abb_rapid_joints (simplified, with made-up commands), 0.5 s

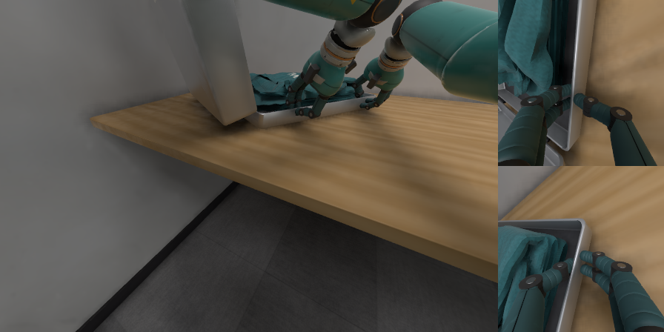R joints 80 9 28 49 -15 -62 131, 803 -264 31, 66 -11 -75, -57 -72 -39, 4, tips 0 -15 144, 12 6 146, -12 5 146. L joints 105 9 -77 49 -128 84 -77, 650 -50 32, 47 25 -84, -67 -52 -53, 0, tips 0 -2 139, 12 -17 147, -12 -17 148. Torso joints 420. Base. Head 8 34. Camera 188 12 171, 82 12 -56, 14 -99 0
T_ROB_R: MoveAbsJ [79.7,9.2,28.0,48.5,-14.9,-62.2,130.5], v10, fine, tool0;
T_ROB_R: g_MoveTo 3.7;
T_ROB_R: Set_thumb [0.0,-15.1,144.4];
T_ROB_R: Set_index [11.5,6.1,146.3];
T_ROB_R: Set_middle [-11.5,5.4,145.9];
T_ROB_L: MoveAbsJ [105.1,9.0,-77.3,49.4,-128.4,83.7,-76.9], v10, fine, tool0;
T_ROB_L: g_MoveTo 0.0;
T_ROB_L: Set_thumb [0.0,-2.2,139.0];
T_ROB_L: Set_index [11.5,-16.8,147.3];
T_ROB_L: Set_middle [-11.5,-16.7,147.9];
Set_torso [420.3];
Set_base [0.0,0.0,0.0];
Set_head [8.1,34.1];

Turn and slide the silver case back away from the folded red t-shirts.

T_ROB_R: MoveAbsJ [79.8,9.3,28.2,48.0,-13.9,-61.1,129.8], v20, fine, tool0;
T_ROB_R: g_MoveTo 0.0;
T_ROB_R: Set_thumb [0.0,12.5,129.2];
T_ROB_R: Set_index [11.5,-16.5,134.1];
T_ROB_R: Set_middle [-11.5,-16.1,134.6];
T_ROB_L: MoveAbsJ [105.0,9.1,-77.4,49.4,-128.5,83.8,-76.7], v20, fine, tool0;
T_ROB_L: g_MoveTo 0.2;
T_ROB_L: Set_thumb [0.0,-17.9,128.9];
T_ROB_L: Set_index [11.5,7.8,134.5];
T_ROB_L: Set_middle [-11.5,9.3,134.8];
Set_base [3.4,-9.7,1.0];
Set_head [8.2,34.1];
